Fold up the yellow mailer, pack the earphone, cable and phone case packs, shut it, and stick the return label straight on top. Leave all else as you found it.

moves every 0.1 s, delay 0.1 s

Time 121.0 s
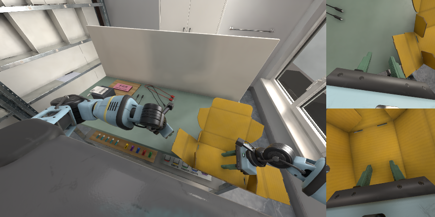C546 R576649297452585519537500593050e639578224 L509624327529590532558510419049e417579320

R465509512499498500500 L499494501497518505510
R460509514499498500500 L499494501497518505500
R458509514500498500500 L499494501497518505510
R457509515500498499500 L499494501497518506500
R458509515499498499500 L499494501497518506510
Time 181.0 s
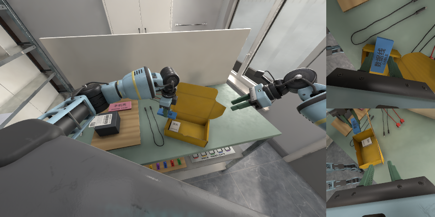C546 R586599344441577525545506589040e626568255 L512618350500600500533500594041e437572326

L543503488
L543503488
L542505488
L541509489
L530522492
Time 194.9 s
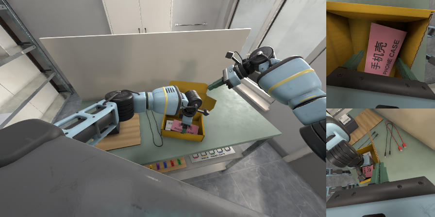C546 R561589366437574521532501595002e600559278 L537641343500600500468500405093e463576322

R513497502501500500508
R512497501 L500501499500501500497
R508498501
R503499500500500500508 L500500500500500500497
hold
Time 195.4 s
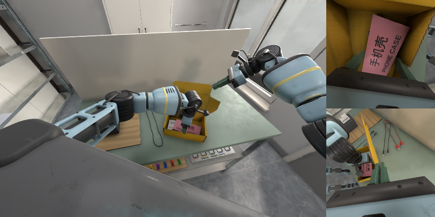C546 R567588367437574522532500595004e600557278 L536642343500600500467500406083e463577322

L500500500500500500497
R500501500500500500497 L500500500
L500500500500500500497
R500500500
hold
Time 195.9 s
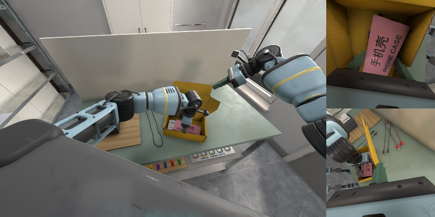C546 R567588366437574522532500595000e600557278 L537642343500600500467500405080e463577322

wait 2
L499497502
L498494504
L495495507500496500500
L491498508500492500500
L488499510500491500500
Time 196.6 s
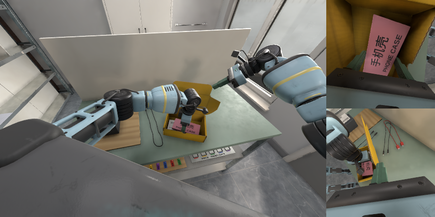C546 R567588366437574522532500595000e600557278 L535640345500600500471500404080e462576323

L488500510500492500500
L493503506500495500500
L498505501
L500504500
L500502500500500500513
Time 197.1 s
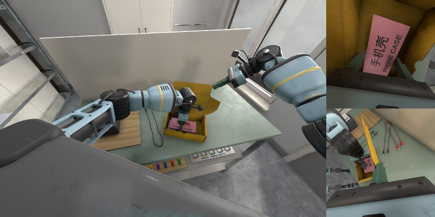C546 R567588366437574522532500595000e600557278 L531642348500600499481499402080e459576323

L500501500
hold
hold
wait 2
L500479500
L498459501500500499492
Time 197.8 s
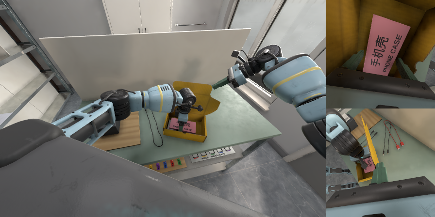C546 R567588366437574522532500595000e600557278 L531639348500600499481499402093e458575323

L487457503498500493500
L474467503496500487489
L468471506495499484500
L468471508494499484491
L470472511494499484500
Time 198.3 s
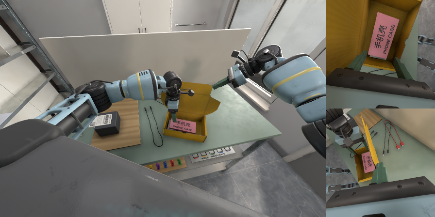C546 R567588366437574522532500595000e600557278 L520620350520598494481498402070e440570326

L471472513495500484492
L471473513495500484500
L470472514495499484491
L471472516494499484500
L474472519494500483492
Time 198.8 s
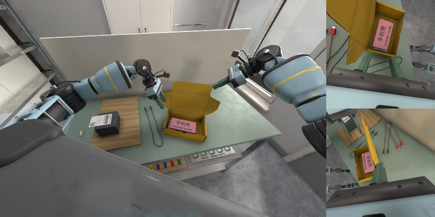C546 R567588366437574522532500595000e600557278 L503604358548586486481495402051e416570322

L486474525495500483500
L498477532495499484491
L506480536495499484500
L512486534496499485500
L524505516497500491500
